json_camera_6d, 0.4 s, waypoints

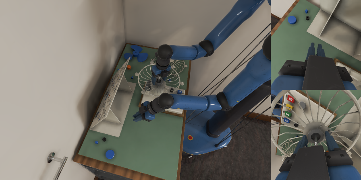R 141 -60 999, -2 57 82, -92 32 -25, 62. L 3 159 933, -64 48 60, -8 -82 56, 12. Base. Camera 1806, 0 -57 -82
{"right": {"position": [0.141, -0.060, 0.999], "rotation": [0.399, 0.756, -0.519, -0.917, 0.316, -0.245], "gripper": 0.062}, "left": {"position": [0.003, 0.159, 0.933], "rotation": [-0.760, -0.312, -0.570, -0.084, -0.822, 0.563], "gripper": 0.012}, "base": [0.000, 0.000, 0.000]}

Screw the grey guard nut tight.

{"right": {"position": [0.141, -0.059, 1.000], "rotation": [0.481, 0.726, -0.493, -0.877, 0.381, -0.294], "gripper": 0.016}, "left": {"position": [0.003, 0.159, 0.934], "rotation": [-0.762, -0.318, -0.564, -0.074, -0.823, 0.564], "gripper": 0.012}, "base": [0.000, 0.000, 0.000]}
